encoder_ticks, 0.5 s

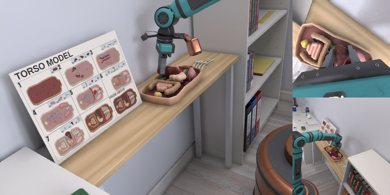R joints 7 4 110 7 55 147, 706 -53 826, 20 7 -98, 39 -92 1, 42. Camera 411 1032 1292, 29 -83 -47, -96 -26 -13
2123,2091,3304,2126,2674,3720,42

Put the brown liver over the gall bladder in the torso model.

2125,2093,3313,2140,2655,3691,40
